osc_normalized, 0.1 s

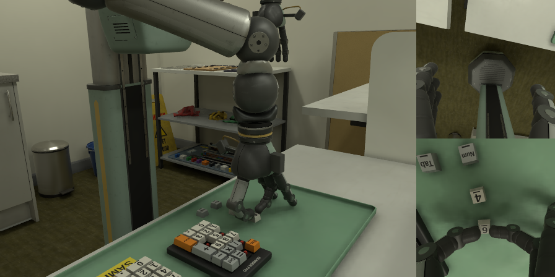R 560 -345 14, 1 2 -100, 24 97 2, 10, tips 0 -15 129, 23 91 139, 0 12 130, -23 91 139. L 400 96 276, 0 0 -100, 0 -100 0, 126, tips 0 76 145, 23 -74 147, 0 -74 147, -23 -74 147. Base. Camera 799 -882 327, -51 81 -27, 85 53 -2

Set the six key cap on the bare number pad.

[-0.005, -0.050, 0.053, 0.000, 0.001, 0.007, 1.00, 0.000, 0.000, 0.000, 0.000, 0.000, 0.000, 0.000, 0.000, 0.000, 0.000, 0.000, 0.000, 0.000, 0.000, 0.000, 0.000, 0.000, 0.000, -1.00, 0.000, 0.000, 0.000, 0.000, 0.000, 0.000, 0.000, 0.000, 0.000, 0.000, 0.000, 0.000, 0.000, 0.000, 0.000]
